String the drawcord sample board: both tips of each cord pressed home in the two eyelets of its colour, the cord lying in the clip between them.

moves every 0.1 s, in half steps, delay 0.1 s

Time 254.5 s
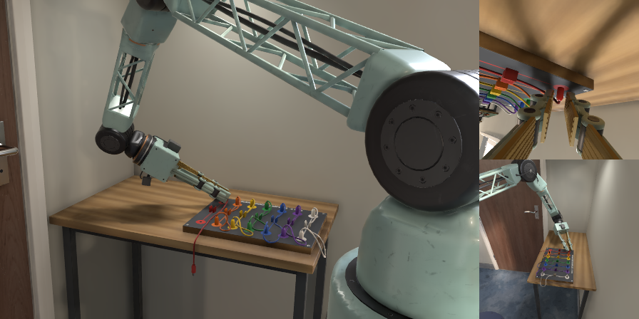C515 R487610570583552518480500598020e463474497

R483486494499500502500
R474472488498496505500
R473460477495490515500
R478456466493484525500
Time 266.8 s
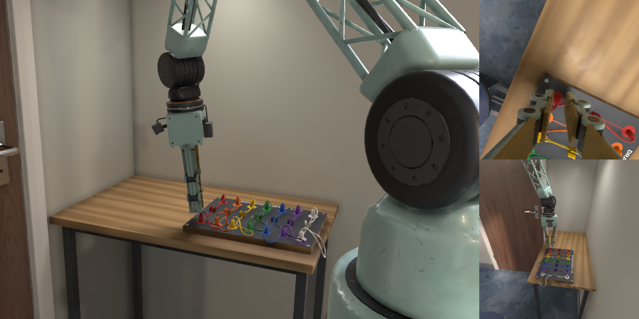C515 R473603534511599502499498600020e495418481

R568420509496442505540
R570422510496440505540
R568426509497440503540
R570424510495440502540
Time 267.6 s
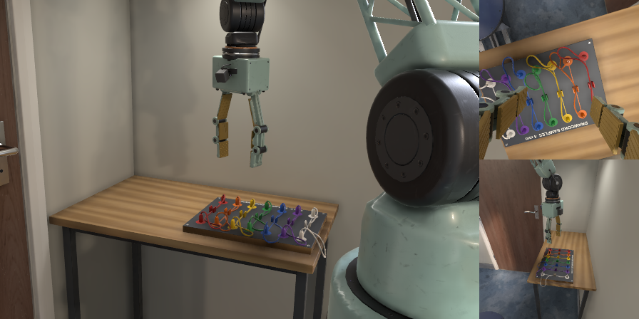C515 R501570537501600503422499563110e524394466

R558434507494448499540
R544452505496462500540
R525472503496476498530
R513488501
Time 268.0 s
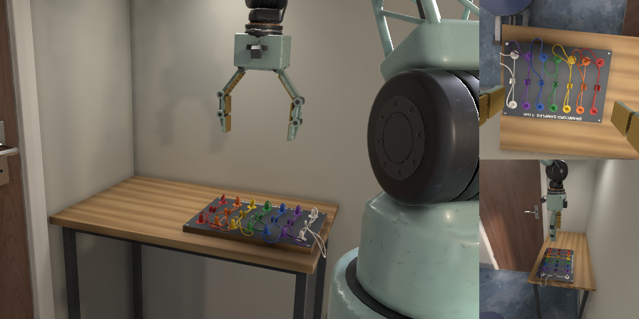C515 R512557538499600501406499534168e534387460

hold
R500500500499500497500
hold
hold
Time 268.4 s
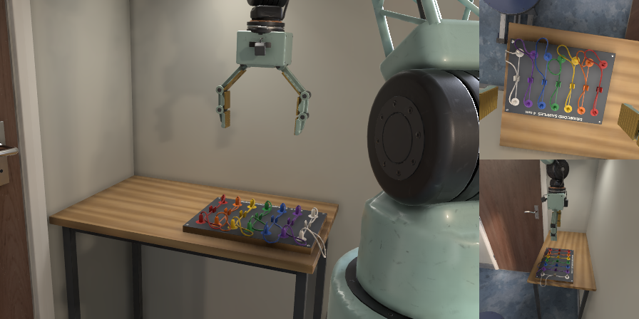C515 R513557539500600500405500531176e535387460

hold
hold
hold
hold
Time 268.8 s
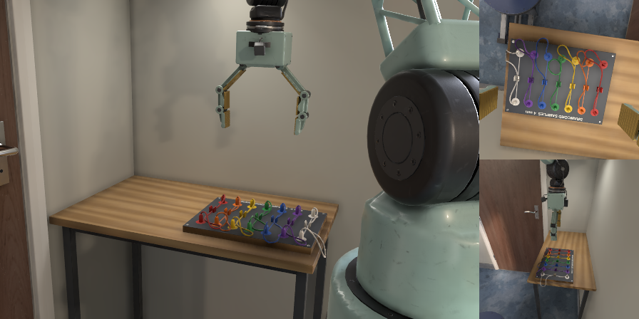C515 R513556539500600500405500531176e535387460

hold
hold
hold
hold
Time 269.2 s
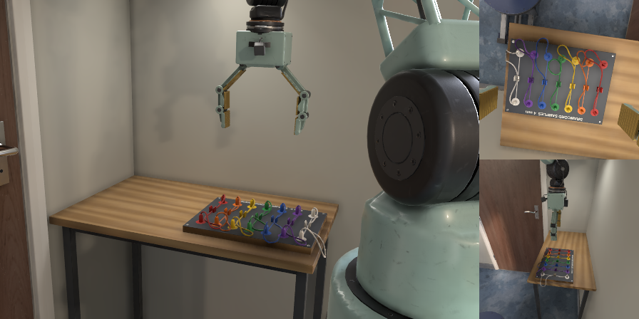C515 R513556539500600500405500531176e535387460

done
